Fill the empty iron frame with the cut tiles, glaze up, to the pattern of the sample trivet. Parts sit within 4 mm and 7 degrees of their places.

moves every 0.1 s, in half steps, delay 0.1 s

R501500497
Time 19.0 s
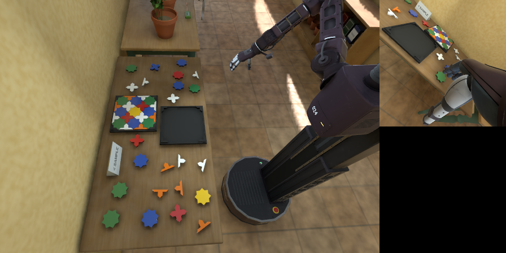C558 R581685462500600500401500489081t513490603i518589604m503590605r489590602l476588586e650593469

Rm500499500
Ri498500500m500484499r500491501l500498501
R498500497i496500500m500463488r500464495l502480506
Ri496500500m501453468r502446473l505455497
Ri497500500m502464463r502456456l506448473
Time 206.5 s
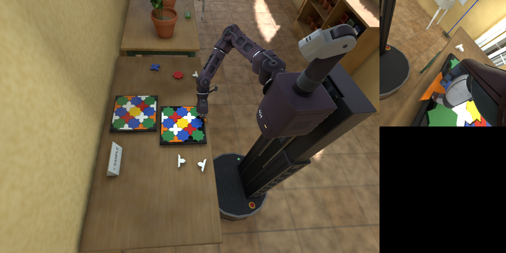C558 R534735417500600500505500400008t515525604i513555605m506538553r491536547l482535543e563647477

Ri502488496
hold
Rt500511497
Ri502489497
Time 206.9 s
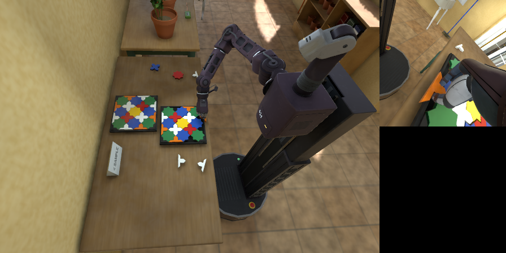C558 R534735417500600500505500400009t514524604i513554605m506538553r491536547l482535543e563647477

hold
hold
R496500498500494500500t499510497i501490497
R493502497500488500500
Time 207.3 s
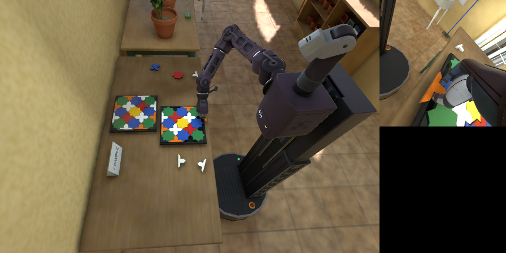C558 R533735417500600500507500400009t514524604i513554605m506538553r491536547l482535543e563647476

R488502496500490500500
R485500495
R483500497
R484500498
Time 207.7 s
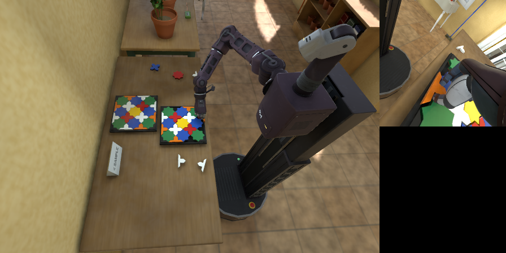C558 R530735417500600500511500401009t513524604i513554605m506538553r491536547l482535543e560648475

R492500498
R496502498t501508498i502492498
Rt500503499i500497499
Rt500499500i500501500
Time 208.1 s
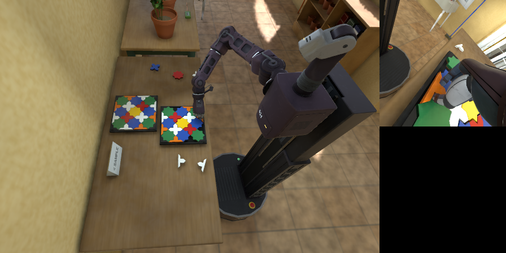C558 R529735417500600500511500401010t513524604i513555605m506538553r491536547l482535543e559648475

Rt499497500i499503500
Rt499496500i500504500
hold
Rt500497500i500503500
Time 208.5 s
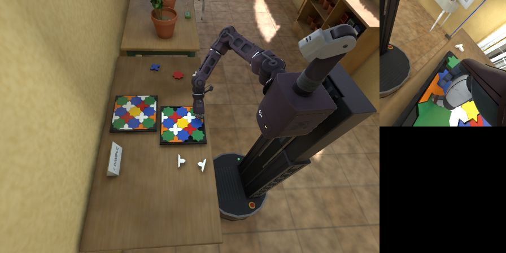C558 R529735417500600500511500401014t513521604i512557605m506538553r491536547l482535543e559648475

hold
Rt500498500i500502500
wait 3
R496490505500508500500t500497501i500503501m500499502r500500501l500500501
R490482514500520500500t500496501i500504501m500499506r500498505l501498502
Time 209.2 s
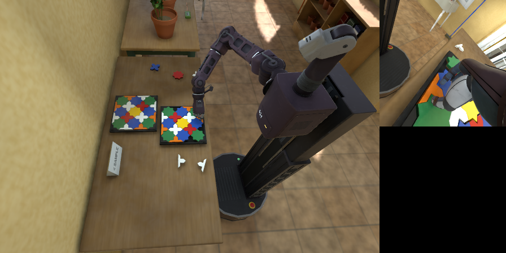C558 R528735417500600500509500400018t513518604i513561605m506538553r491536547l482535543e560648475

R481486526500536500500t500498500i500502500m500498506r500499504l500499504
R475494538500550500500i500499500m500499506l500499503
R472498549500562500500t500501500i500499500m500500504r500499503
R473500554500568500500l500500501
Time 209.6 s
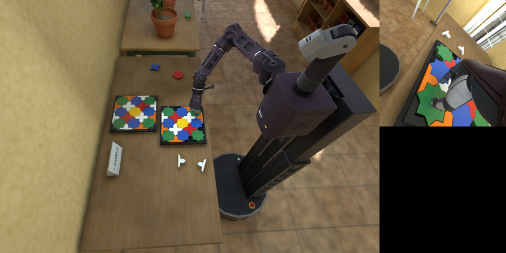C558 R524733424500600500480500402020t513516604i513562605m506536560r491534551l482533546e565646477

R473500558500570500500m499501502r500499503l500500501
R476500559500568500500l501500501
R481500555503562501500l501500501
R484498549503554501500r500500501l501500501
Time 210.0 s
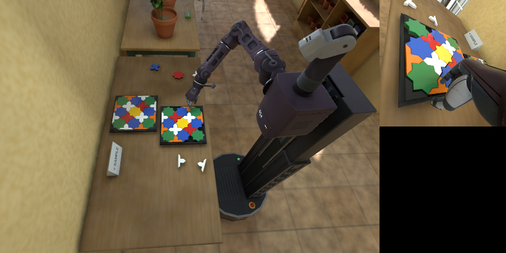C558 R518733437500600500434500425020t513517605i513562606m505537562r491533554l482533548e573644480

R488498544500548500500r500501501l500500501
R492500546500548500500l500500501
R492500546500548500500l500500501
R492498550500552500500l500500501
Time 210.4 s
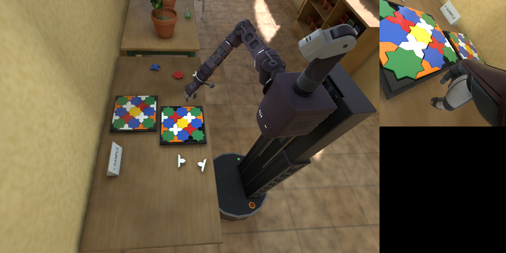C558 R515733449500600500409500458020t513517605i513562606m505537562r491534555l482533549e578643481

R493498562501560502500
R494498571501568502500
R497498576500572500500
R501498578500572500500
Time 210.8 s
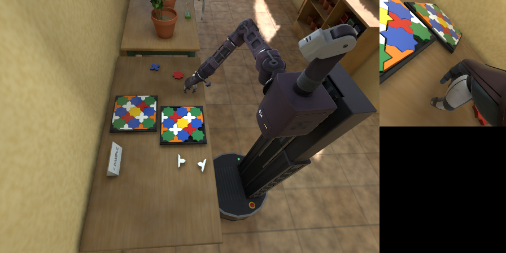C558 R514733464500600499400500506020t513517605i513562606m505537562r491534555l482533549e582642482

R505498578500570500500
R511500579502570499500
R514500579502570499500
R518500579502570499500
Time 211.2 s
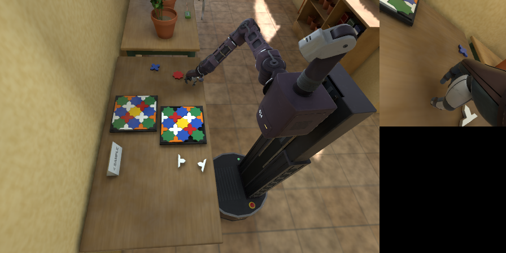C558 R516733480500600499414500550020t513517605i513562606m505537562r491534555l482533549e582642482

R524500580502570499500
R527504578502570499500
R528510572502564499500
R526514562500554500500
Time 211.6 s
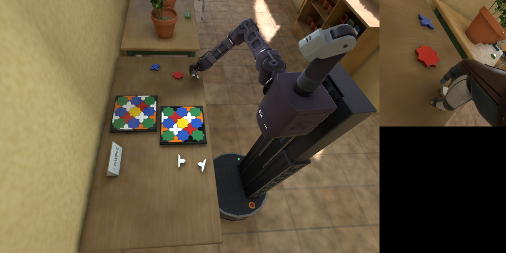C558 R521734498500600500451500587020t513517605i513562606m505537562r491534555l482533549e581642482

R520514542500538500500
R513510523502524499500
R505504508
hold
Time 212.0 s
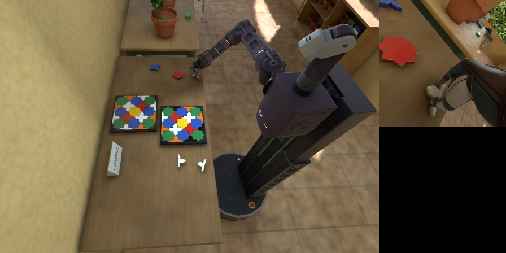C558 R524737507500600500475500597020t513517605i513562606m505537562r491534555l482533549e577643481

hold
R499510498
R498518497t500506500i500494500
R498518497500500500500
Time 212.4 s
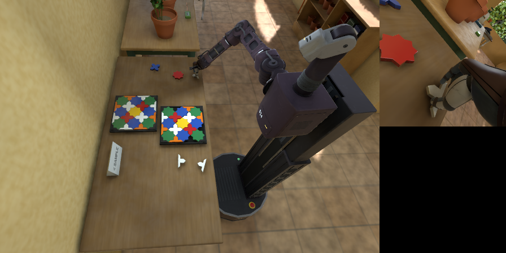C558 R524738507500600500475500597020t513517605i513562606m505537562r491534555l482533549e576643481

R501512497t500506500i500494500
R501506497t500503499i500496499
Rt501510497i501489497m500500499r500500499
Rt502519494i503480493m500500497r500500497l501500498
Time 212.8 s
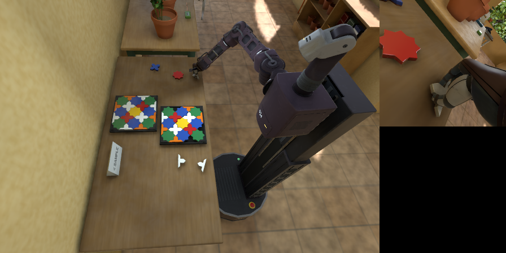C558 R524741507500600500475500597010t513524604i513555605m505537562r491534555l482533549e574645480

Rt502525491i504475490
R501496497m500500497
R501486497m500500497r500500498l501500498
R499476496t503524490i502478490r500500498
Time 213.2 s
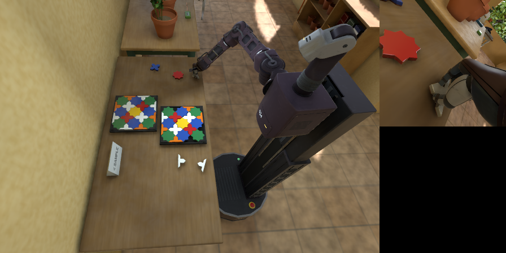C558 R524740506500600500475500597008t512525604i515553605m505537559r491534553l482533548e574645480

R494468487500494500500t504522491i501479491m501500497r500500498l500500498
R487464473500484500500t505520493i500481493r500500498l500500498
R475470447500470500500t507521492i496479490m500500498r500500498
R465478425500458500500t510521492i493477489m500500498r500501498l500501498
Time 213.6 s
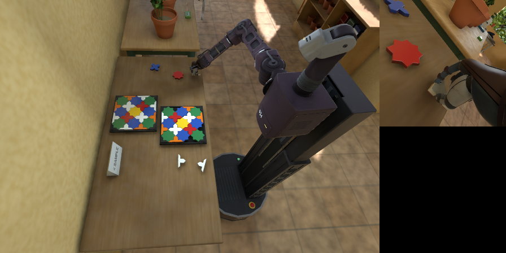C558 R522733502500600500466500594005t508527603i520553606m506537555r492534550l482533545e579642481

R458488410500450500500t511521492i498476489r500501498
R453496399500444500500m500501498
R451498396500442500500t510522491i500478490r500501499l500501499
R452500397498442501500t505519493i500482493r500501499
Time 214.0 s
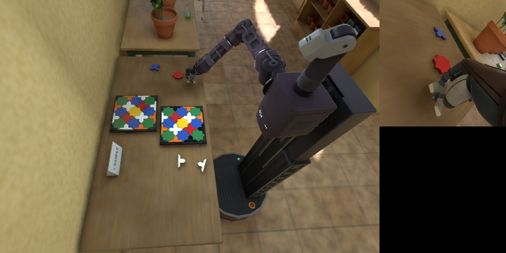C558 R512731479500600501429500570008t517525604i513553605m505538553r492535548l482534543e576643481

R453500399498442501500t501515495i501486495
R453498399500442500500t497512497i502489497r500501499
R452498397500442500500t496511497i501490497
R453500399498444501500t496510497
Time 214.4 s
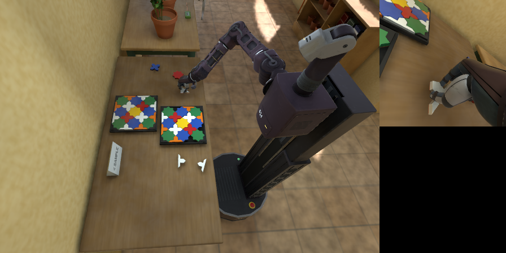C558 R502731457500600501406500533009t518525604i513554605m505538553r492536547l482535543e568645479

R457502404498448501500i501491497e446508480
R461506415500454500500i502490497
R472506439500466500500t499515495i502485495
R485508462500478500500t500520493i503480492
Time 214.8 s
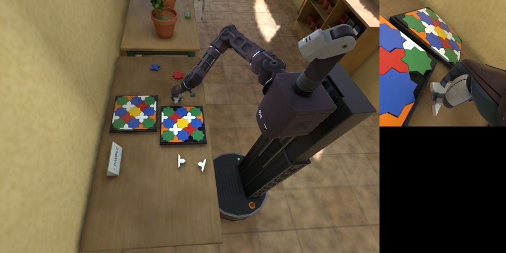C558 R494732441500600501400500502009t516525604i513555605m505538553r492536547l482535543e559646475

R494508476498490501500t501522492i504477491
R500510481
R502508489t501523491i504476490
hold
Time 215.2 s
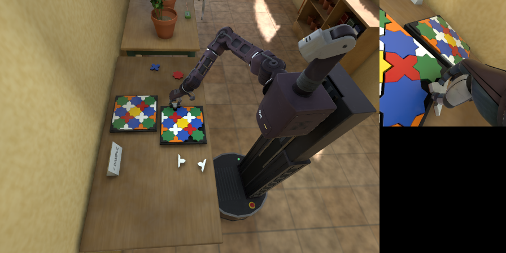C558 R492735436500600500400500495008t513525604i518554605m505538553r492536547l482535543e555648472

hold
hold
Rt505522492i501478491
Rt505521492i500479491
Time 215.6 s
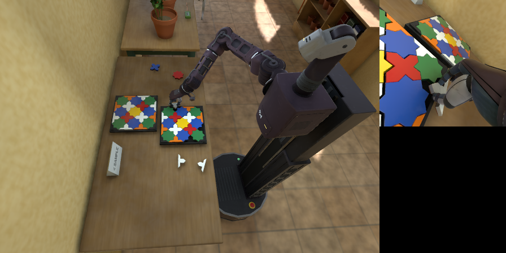C558 R493735436500600500400500495008t513525604i514554605m505538553r492536547l482535543e555648472

Rt505518493i502482493
Rt502515495i503486495
Rt500513496i502487496
Rt498512496i501488496
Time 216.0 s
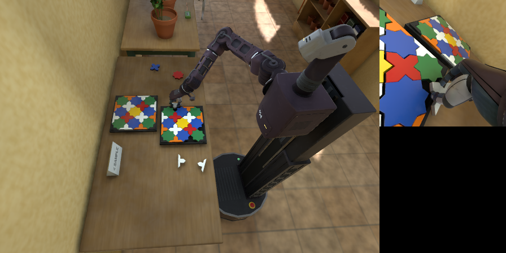C558 R493735436500600500400500495008t517525604i513554605m505538553r492536547l482535543e555648473

Rt498513496i501487496
Rt499514496i502486496
hold
hold
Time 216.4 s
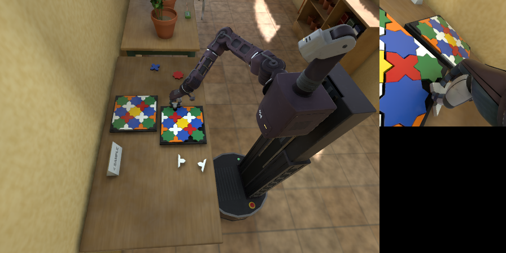C558 R493735436500600500400500495009t515525604i513554605m505538553r492536547l482535543e555648473

R501498497500496500500t500514496
R501496494500492500500t499513496
R502498489t499512497i502487496
R502500484t499511497i502488496
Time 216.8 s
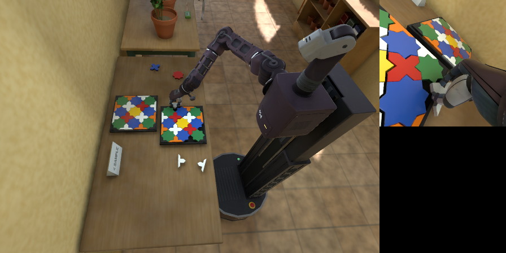C558 R493735435500600500400500492009t514525604i513554605m505538553r492536547l482535543e555648472

R502500482
R501500480502498499500t501510497i502489497
R500502486t501512497
R501504494500500500500t501510497i502490497
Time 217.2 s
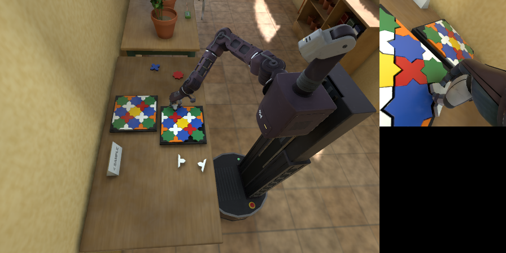C558 R493735431500600500400500491009t513524604i513554605m505538553r492536547l482535543e553649471

Rt500503499i500497499
Rt500499500i500501500
Rt500497500i500503500
Rt500495500i500505500
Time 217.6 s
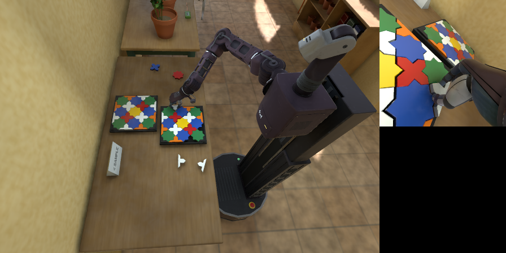C558 R493735431500600500400500491012t513522604i513555605m505538553r492536547l482535543e553649471

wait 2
Ri499503500
hold
Ri499503500
hold
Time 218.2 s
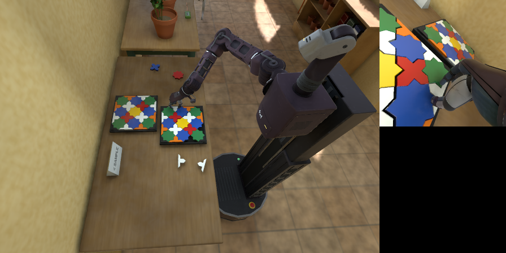C558 R493735432500600500400500491018t513519604i512560605m505538553r492536547l482535543e553649471

hold
hold
R502490484500492500500t500498500i501503500m500499504r500499504l500499503
R504482466500482500500m500500505r500499503
R509486437500468500500i501500500m500500506r500498506l500498505
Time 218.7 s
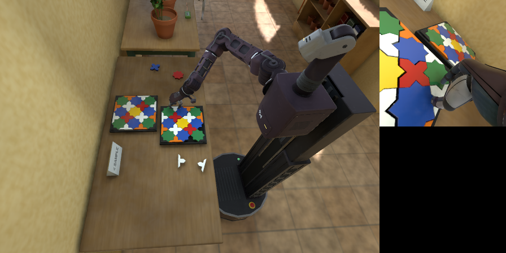C558 R493733428500600500401500485020t513517604i513563605m505537556r492535550l482534545e553648471

R512494409500454500500i500499500m500500505r500500503l500500503e464496478
R513500391500444500500m500499504r500500503e449498466
R512500383500440500500m500499503r500500502l500500501e441496457
R515500380500438500500m500500502l500500501e434492447
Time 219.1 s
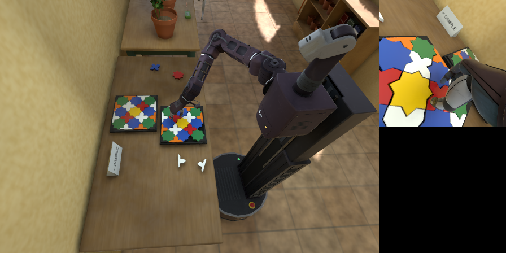C558 R496733406500600500415500448020t513517604i513562605m505536561r492535553l481534548e543648464

R517498379500438500500r500499502l501499502
R515498380500438500500
R515498380500438500500
R515498380500438500500
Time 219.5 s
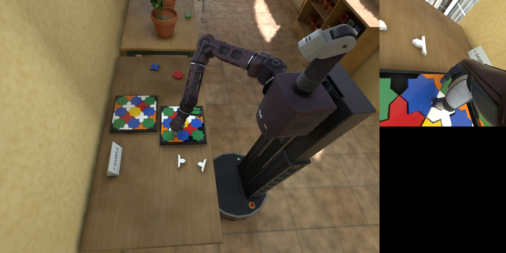C558 R499733383500600500444500417020t513517604i513562605m505537562r492534555l482533550e531646452

R516500382500438500500
R514506390500442500500
R514512400500448500500
R511514429499464498500e480498403
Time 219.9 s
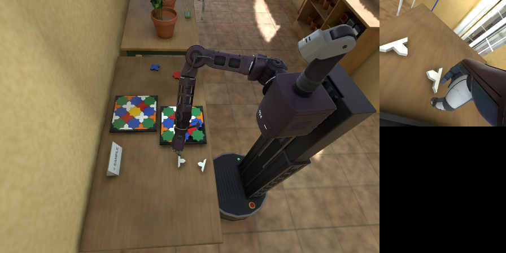C558 R503735356500600500490500400020t513517604i513562605m505537562r492534555l482533550e515637417

R508514457499478498500
R507510481500490500500
hold
hold
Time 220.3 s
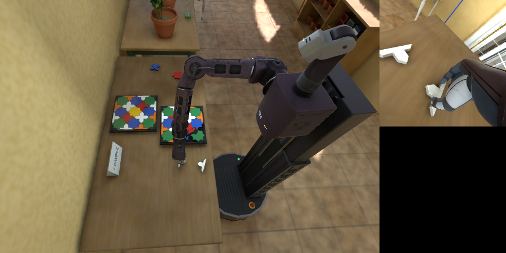C558 R504737350500600500501500400020t513517604i513562605m505537562r492534555l482533550e514639409

hold
hold
R502508499
R502518499
R503518498
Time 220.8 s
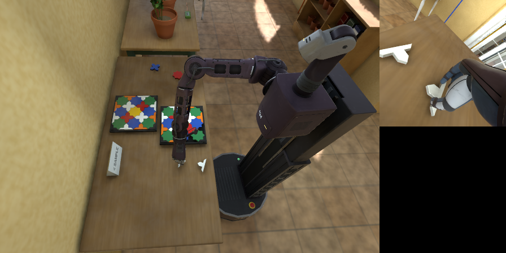C558 R504737351500600500500500400020t513517604i513562605m505537562r492534555l482533550e514639409

R502512496
R502506499
hold
hold
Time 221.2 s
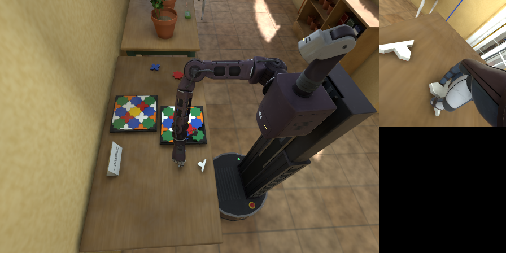C558 R504741351500600500500500400020t513517604i513562605m505537562r492534555l482533550e514642409

Rt500505500i500495500
Ri500491500
Ri500496500
Rt500504500i500496500
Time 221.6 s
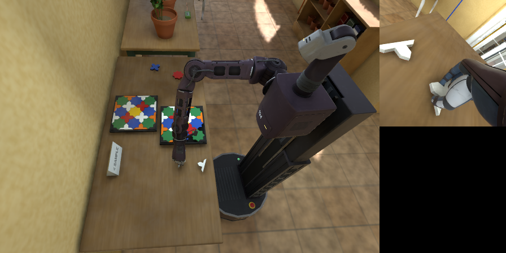C558 R504741351500600500500500400013t513521604i513556605m505537562r492534555l482533550e514642409

Ri500497500
Rt500499500i499500500
Rt500508498i501491498m500500499r500500499l500500499
Rt501518494i503483494m500500497r500500497l500500498
Rt502524491i504477490
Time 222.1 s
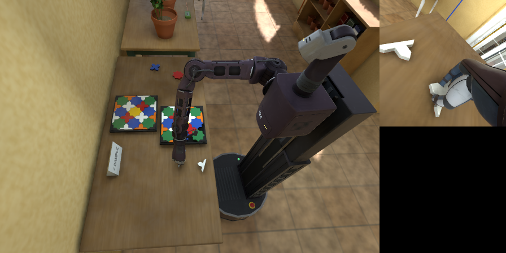C558 R504741351500600500500500400009t513524604i513554605m505537561r492534554l482533549e514642409

Rm500500497l501500498
Rt503523491i502477490m500500497r500500498l501500498
Rr500500498
Rt508522492m500500497r500500498l500500498
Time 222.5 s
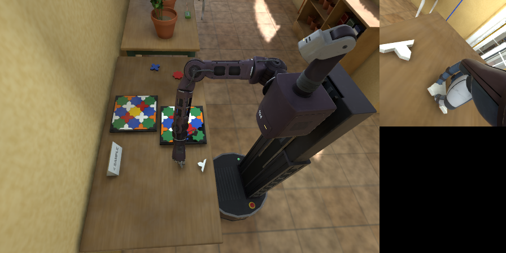C558 R504741351500600500500500400008t510525604i515553605m505537557r492534552l483533547e514642409

R501498497t508523491r500500498l500500498
R501488497t506523491i504479491m500500498r500500498
R502476499500498500500t503522492i503481492m500500498r500500498l500501498
R505468504500492500500t501520493i503482493m500500498e499474513
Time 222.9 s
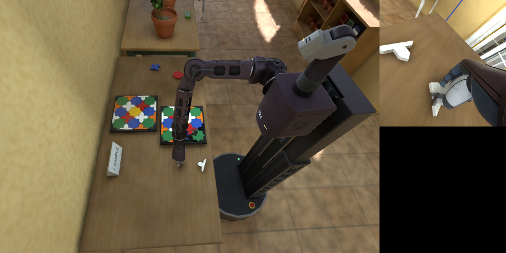C558 R504738351500600500501500400008t516524604i513553605m506537555r492533549l482533544e514640409

R507464507500482500500m500501498r499501499e501474516
R511470517500466500500l500501499e502478513
R515478526500450500500t500519493r500501499e501484509
R518488531500438500500e501498509
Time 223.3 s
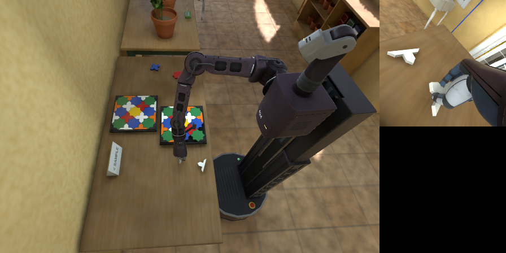C558 R506732354500600500525500403009t516524604i513553605m506538553r492534548l482535543e515635412

R518494531500434500500t500521493i503481493r500501499e500514512
R519500533500432500500t500522492i504479492e500522514
R520500535500432500500t500523492i504478491r499501499
R520500535502432499500t501521492i504479491
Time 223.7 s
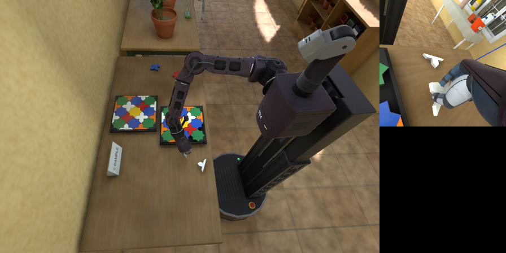C558 R509731362500600499570499428008t514525604i517554605m506538553r492535547l482535543e515639415

R521500532502432499500i500478491r500501500
R522502531500432500500t504522492i498477490r500501500
R521504532501432502500t508522492i492478489
R520504530501436502500t511522492i493477489
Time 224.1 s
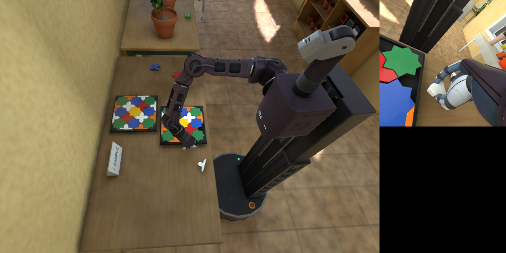C558 R513732369500600499594500466006t508526603i521552605m506538553r492536547l482535543e514639412

R516504525502444499500t513523491i499477489
R514504517502458499500t509521492i500481492
R508504512500474500500t504517494i500486495
R505508511t498513496i501490497
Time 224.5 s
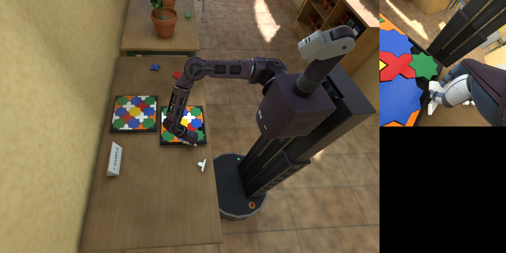C558 R515733375500600499600500504008t520524604i513553605m506538553r491536547l482535543e514639408

R503512512t496510497i501491497e510562563
Rt496509498i501492498
R498502508i501490497
Rt499514496i503485495
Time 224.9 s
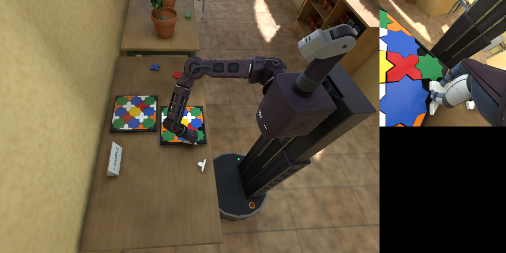C558 R515735377500600499600500505009t517524604i513554605m506538553r491536547l482535543e515647416

Rt500516495i503483494
Rt500517495i503482494
Rt499517494
hold
